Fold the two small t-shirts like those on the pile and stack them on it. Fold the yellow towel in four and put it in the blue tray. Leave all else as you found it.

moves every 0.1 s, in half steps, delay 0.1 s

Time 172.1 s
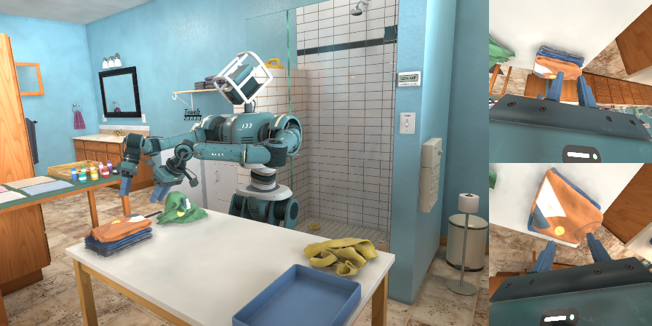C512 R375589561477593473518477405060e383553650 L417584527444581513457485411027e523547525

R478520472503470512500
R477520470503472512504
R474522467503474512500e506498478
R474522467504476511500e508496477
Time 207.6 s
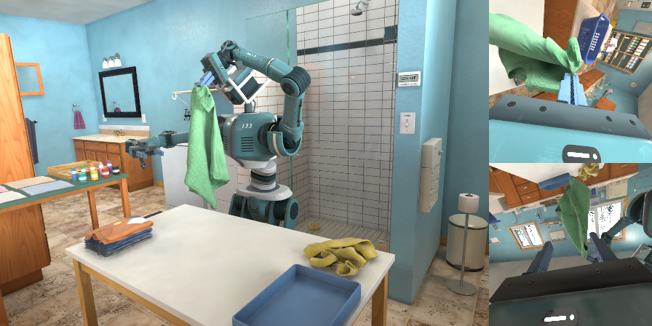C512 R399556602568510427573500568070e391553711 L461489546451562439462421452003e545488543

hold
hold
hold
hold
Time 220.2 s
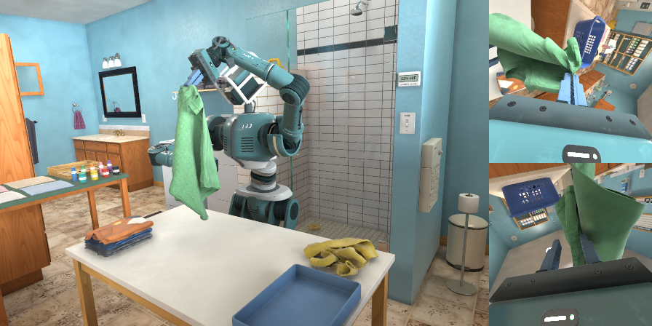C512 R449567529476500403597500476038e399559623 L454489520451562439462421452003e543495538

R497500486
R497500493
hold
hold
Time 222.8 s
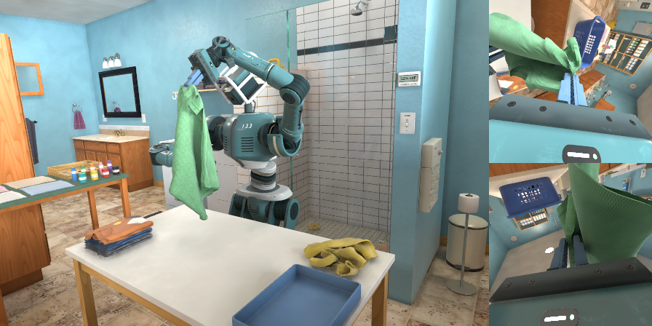C512 R447567522477500403597500477009e400558621 L454489520451562439462421452003e543495538

hold
hold
R500500500500500500495
hold
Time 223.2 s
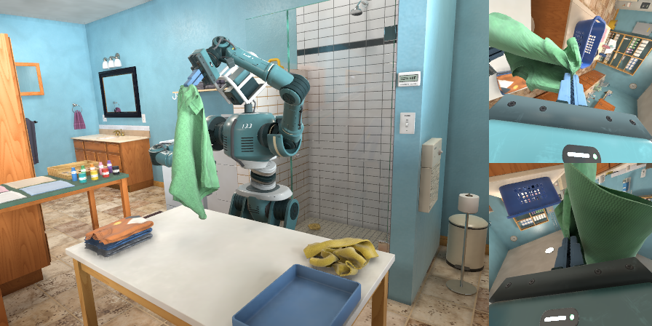C512 R447567522477500403597500477002e400558621 L454489520451562439462421452003e543495538

hold
hold
hold
hold
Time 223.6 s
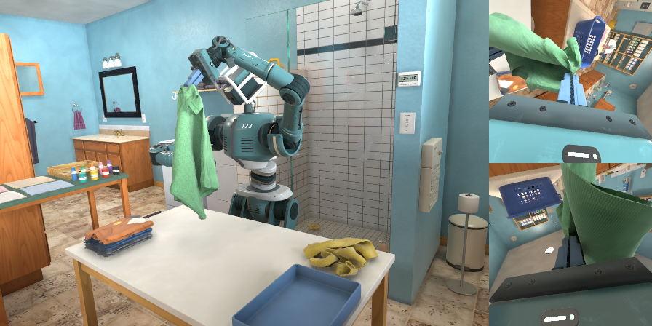C512 R447567522477500403597500477002e400558621 L454489520451562439462421452003e543495538

hold
hold
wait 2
R493498503503500503500 L501500497
R486498508505500507500 L502502495
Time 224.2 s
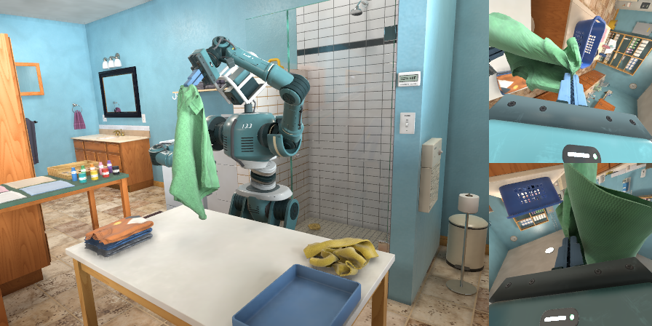C512 R447567522477500403597500477002e400558621 L454489520451562439462421452003e543495538

R483498511507498508500e484478513 L504504494
R481500512509498507500e484472513 L504506494
R480496515510498509500e484476515 L505506491
R478496515511498511500e483476517 L505506491
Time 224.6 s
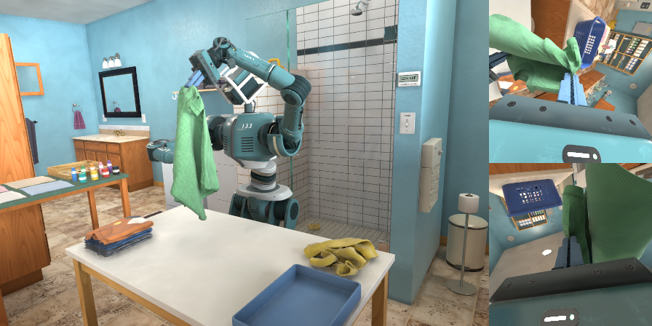C512 R443566524477505403597507478002e397554623 L455490519451562439462421452003e544495537

R477496513511498511500 L505506491
R476494514512498513500 L504506490
R474492517512498513500 L504508490
R473490517514498514500 L506508489
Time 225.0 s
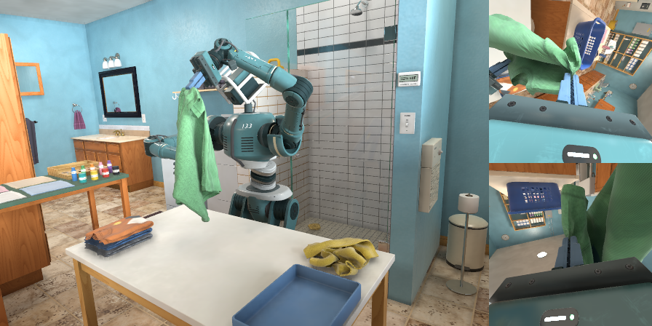C512 R438565527478511403597517480002e393549628 L456491516451562439462421452003e546497536

R471488518514498514500 L506508489502500499500
R473486517514498514500 L506508489
R473486517517498515500e488450524 L506510487
R472484516517498515500 L507510486
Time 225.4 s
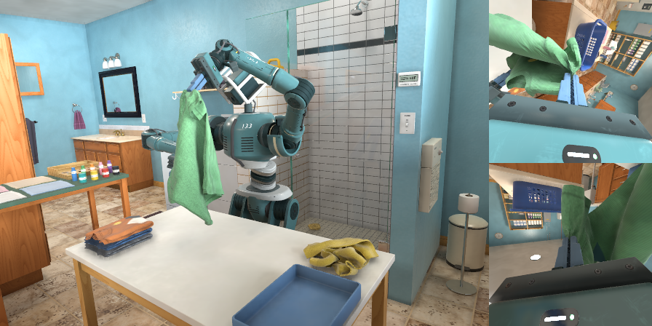C512 R432563531478519404595528484002e389542633 L457493514451562439461422451003e547498535

R472480516517496515500 L507510486
R473478517517496517500 L507508486
R473478517517498517500 L507510486
R472476516517498517500 L507510486
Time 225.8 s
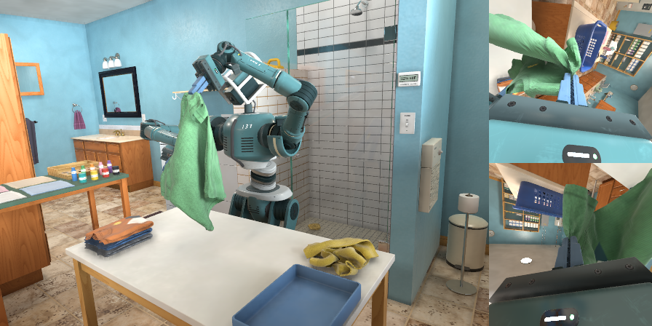C512 R426558535478528407591541491002e387531639 L459495511451562439461422451003e549500534

R471474514517496517500e500446528 L509510486
R473472513517496517500e504444526 L509510486499500498500
R476470514518498519500 L507510486
R476468514518498519500 L507512484
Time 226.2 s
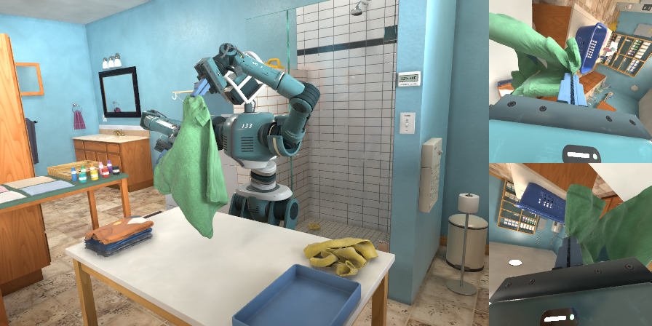C512 R420553538476537410585552499002e387520645 L461497508451563439461422451003e551502533

R475466512518496519500 L509512484
R478466511517496517500 L509510486502500499500
R480464510517496517500 L507510486
R480462510518498519500 L507510484
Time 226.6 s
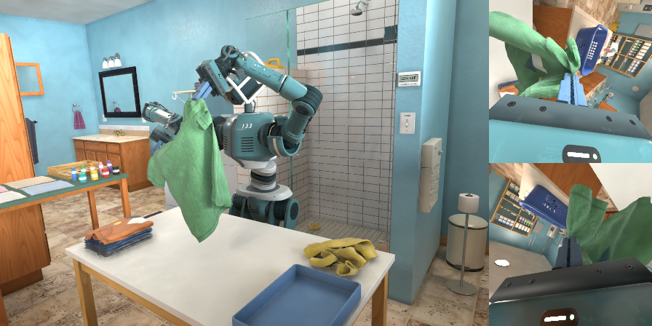C512 R415545541473545415578562509002e389511650 L462500505452563440460423450003e553504532

R481462507518498519500e522456511 L507510484
R485462506517496517500 L507510486
R487460505517496517500 L507510486
R487460505517498517500 L507510486e513504499
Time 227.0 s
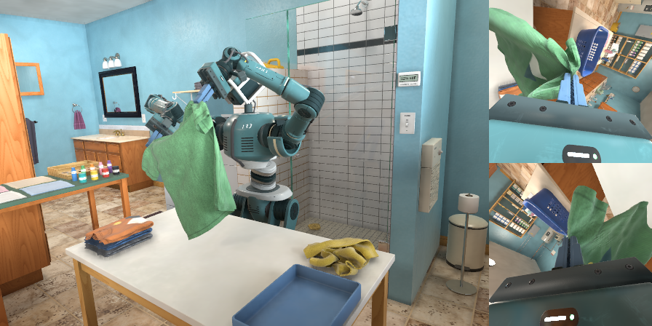C512 R411537542469552421569570519002e393502652 L464502502452563440460423450003e554506531

R486462503517498517500 L507510486
R490462502515496516500 L508510488
R492460501515496516500 L506510489
R492460501514498514500 L506508487
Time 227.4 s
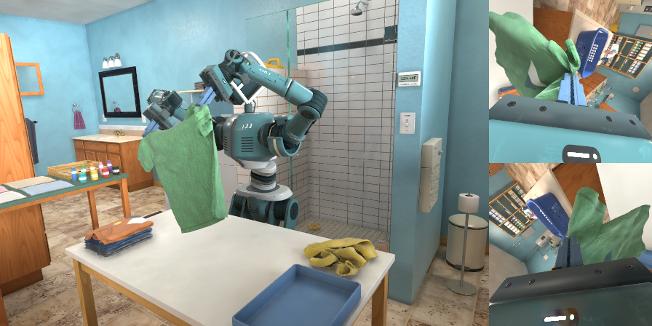C512 R408529543464558427560575529002e397497652 L465504499452563440460423450003e557508530

R494462500514498514500 L507508486502500499500
R495464498514498514500 L508508488
R497464497514498514500e523478488 L506508489
R497466499512498513500e523478488 L504508490
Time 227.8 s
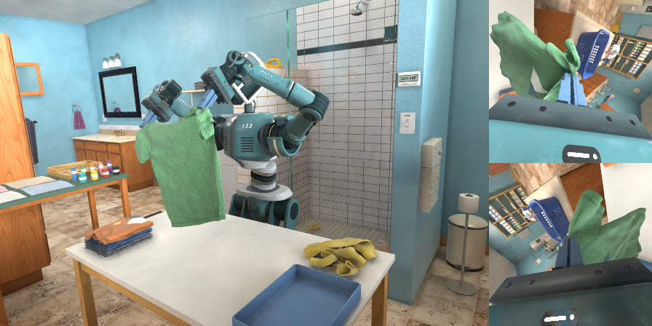C512 R407520543459562433552576539002e401493650 L467506496452564440460423450003e558509530

R499468498511498511500e522482489 L505506491
R499470496511498511500 L503506492
R499472496511498511500 L503506492
R500474496508498510500 L505506491
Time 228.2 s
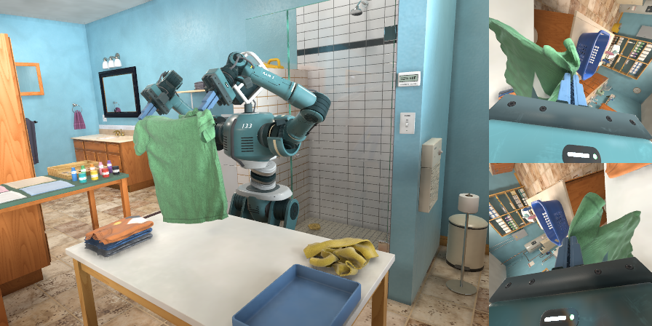C512 R407513542455564437545577546002e406489647 L468508494452564440460423450003e559510529

R500476496507498508500 L504504494
R501482497507500506500 L502504495
R502490499
R500496500
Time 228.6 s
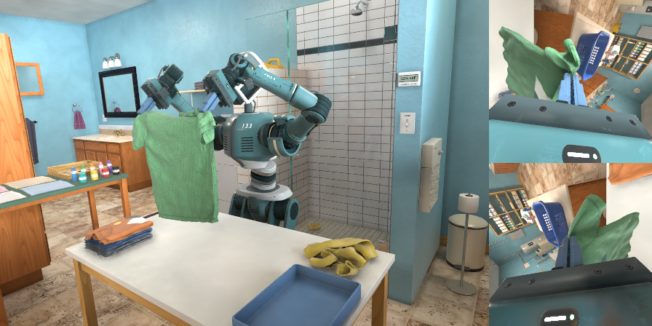C512 R407509541452565440540576550002e409487644 L468509493452564440460423450003e560511529

hold
hold
R500500500
hold
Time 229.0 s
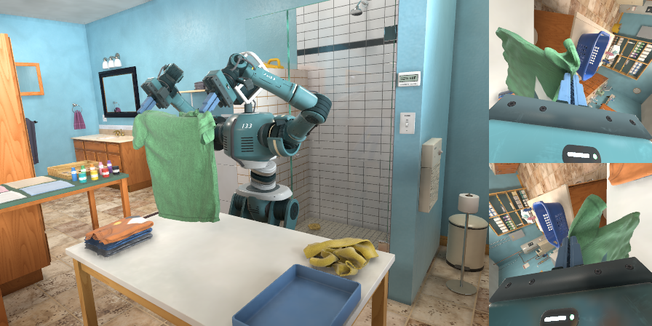C512 R407509541452564440540577550002e409487644 L468509493452564440460423450003e560511529

hold
hold
hold
hold
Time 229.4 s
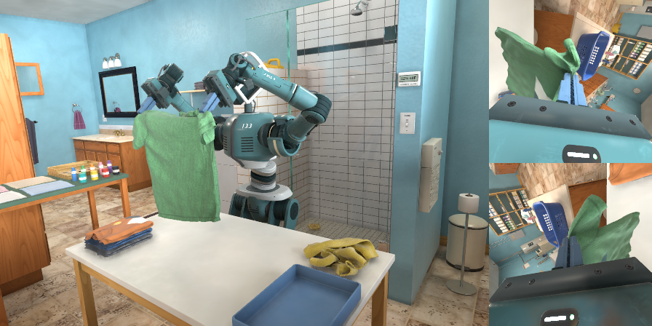C512 R407509541452564440540576550002e409487644 L468509493452564440460423450003e560511529

hold
hold
hold
hold
hold
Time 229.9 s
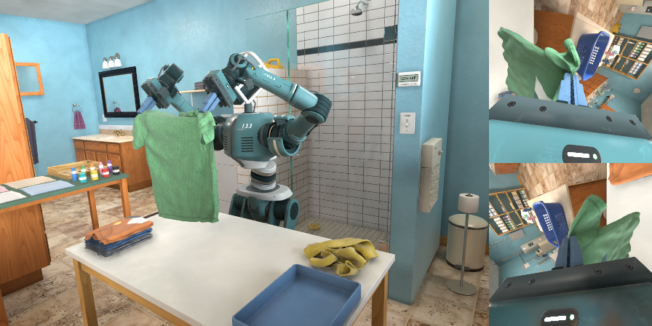C512 R407509541452564440540576550002e409487644 L468509493452564440460423450003e560511529

hold
hold
hold
hold
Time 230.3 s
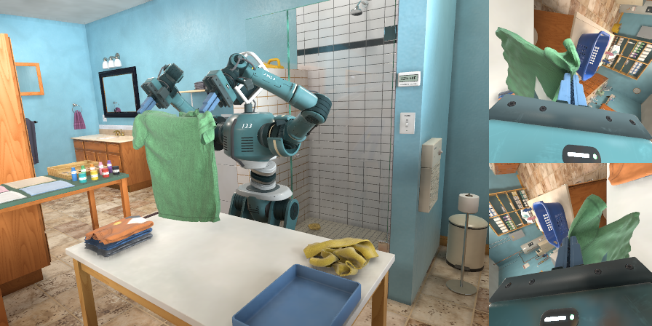C512 R407509541452564440540576550002e409487644 L468509493452564440460423450003e560511529

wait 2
R500494500e501492502 L500494500e501490502
R500480500e501478502 L500478500e501476502
R500462500e501464502 L500462500e498464501
R500450500e502456499 L501450502e496456501
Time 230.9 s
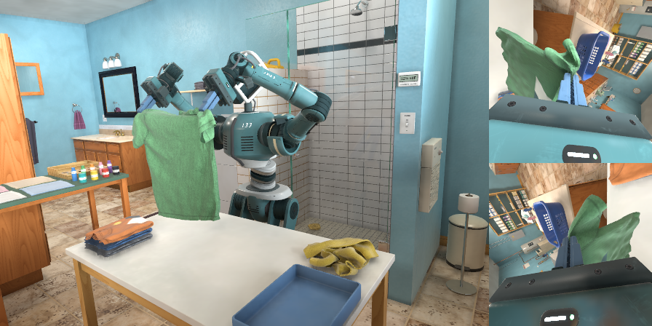C512 R407507541452564440540577550002e409485644 L468507493452564440460423450003e560509529

R500448500e502456499 L500450500e496454501
R500452500e500458500 L500452500e498454501
R500458500e498458501 L502458499e500458500
R500466500e498458501 L502464499e502460499
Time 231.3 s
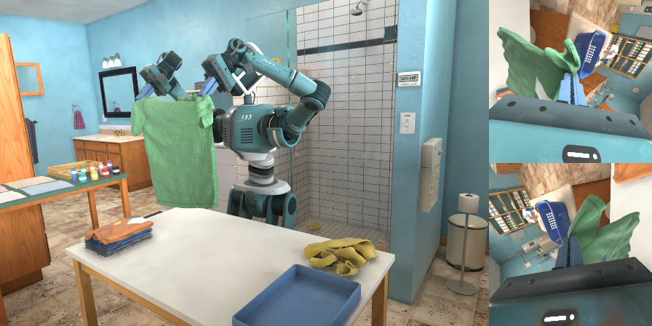C512 R407496541452564440540577550002e410476644 L468496493452564440460423450003e559499530

R500480500e497466503 L500480500e504470499
hold
hold
R500500500
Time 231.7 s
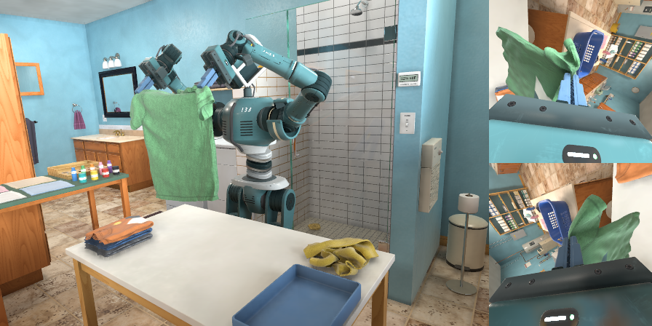C512 R407491541452564440540577550002e409469644 L468491493452564440460423450003e560493529

hold
hold
hold
R497502499 L499500498
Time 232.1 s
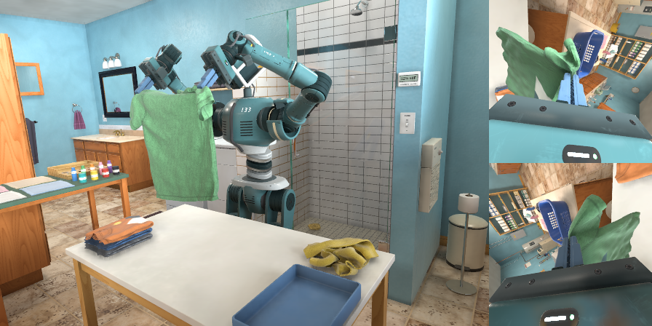C512 R407491541452564440540576550002e410469644 L468491493452564440460423450003e560493529

R487514490 L489512489
R477526479 L478526478
R466536468 L468538468
R462540464 L462540464
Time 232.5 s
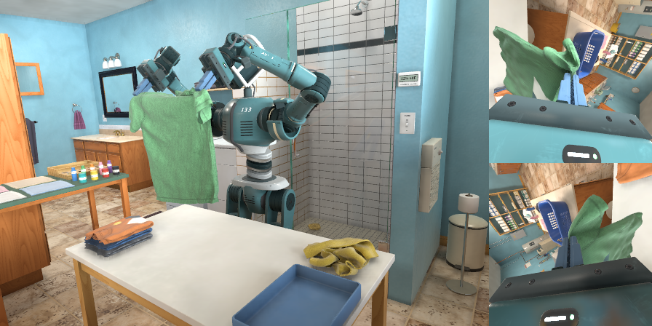C512 R405494539452564440540577550002e409471643 L466494491452564440460423450003e559494529

R459544463 L460544460
R457546461 L458546459
R454548460e491528473 L457548457
R456550460e495528472 L456548460
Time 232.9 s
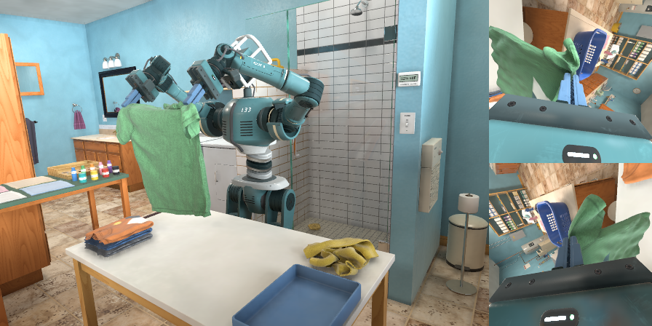C512 R396503531452565440540576550002e406477637 L458503482452564440460424449003e552498526

R458550461e495532472 L460550460
R460552464e495534472 L462552464
R466550468 L468550468
R471550475 L472550473
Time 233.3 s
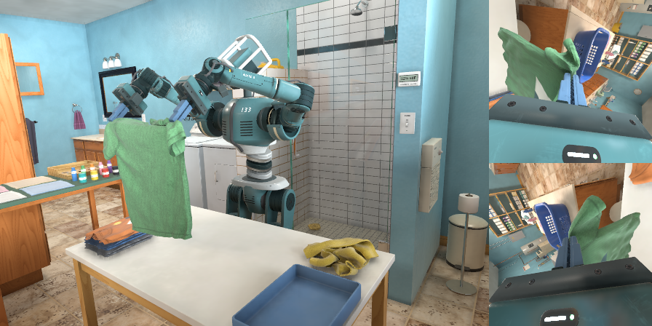C512 R387514523452564440540576550002e405483631 L449514474452564441460424449003e545502525

R480548482 L479548480
R487546488 L488546487e492512497
R493544494 L496544495499500498500
R500544500500498500500 L500544500
